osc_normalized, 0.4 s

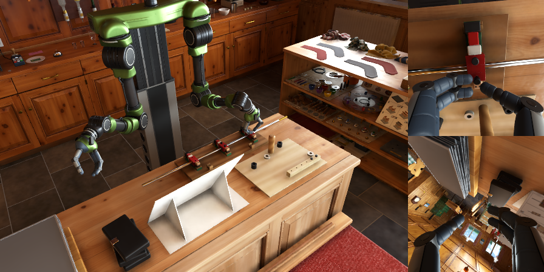R 434 -556 1146, 77 -32 -55, -9 80 -60, 41, tips 0 -30 145, 12 29 147, -12 29 147. L 414 325 941, 3 3 -100, 17 98 3, 11, tips 0 15 129, 12 -14 131, -12 -11 130. Base. Camera 1503 -664 1967, -69 43 -58, 56 83 -6

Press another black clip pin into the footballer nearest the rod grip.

[0.000, 0.000, 0.000, 0.000, 0.000, 0.000, 0.34, 0.000, 0.000, 0.000, 0.000, 0.000, 0.000, 0.000, 0.000, 0.000, 0.002, 0.003, 0.009, -0.010, 0.006, 0.000, 1.00, 0.000, -0.030, 0.000, 0.000, 0.030, 0.001, 0.000, 0.025, 0.000, 0.000, 0.000, 0.000]
